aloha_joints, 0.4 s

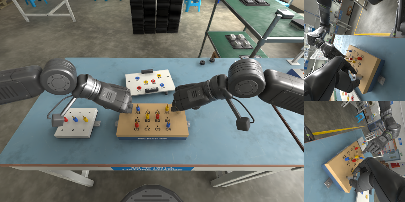R joints 85 56 -77 125 89 -53 -41, 419 -100 881, 39 7 -92, -17 99 0, 4, tips 15 35 125, 16 63 125, 7 45 63, -10 42 56, -22 42 51. L joints 101 57 -96 123 103 -43 -59, 418 94 882, 42 -15 -90, 34 94 0, 5, tips 16 -32 124, 16 -60 126, 7 -45 63, -10 -43 56, -22 -41 51. Torso joints 203. Base. Head 0 44. Camera 141 0 1280, 62 0 -79, 0 -100 0
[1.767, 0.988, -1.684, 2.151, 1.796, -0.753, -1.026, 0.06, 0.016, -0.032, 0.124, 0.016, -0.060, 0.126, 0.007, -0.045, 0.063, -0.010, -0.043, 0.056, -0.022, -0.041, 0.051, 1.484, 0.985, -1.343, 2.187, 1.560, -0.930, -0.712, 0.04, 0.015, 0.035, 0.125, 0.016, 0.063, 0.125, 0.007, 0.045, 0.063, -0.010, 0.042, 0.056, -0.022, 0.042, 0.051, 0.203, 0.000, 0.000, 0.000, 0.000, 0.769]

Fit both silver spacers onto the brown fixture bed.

[1.760, 0.985, -1.723, 2.149, 1.775, -0.716, -1.036, 0.00, 0.016, -0.043, 0.120, 0.017, -0.049, 0.122, 0.007, -0.045, 0.064, -0.011, -0.043, 0.056, -0.021, -0.042, 0.052, 1.454, 0.987, -1.358, 2.186, 1.527, -0.906, -0.720, 0.00, 0.016, 0.047, 0.121, 0.017, 0.052, 0.122, 0.007, 0.045, 0.064, -0.011, 0.042, 0.056, -0.022, 0.042, 0.051, 0.202, 0.000, 0.000, 0.000, 0.001, 0.769]
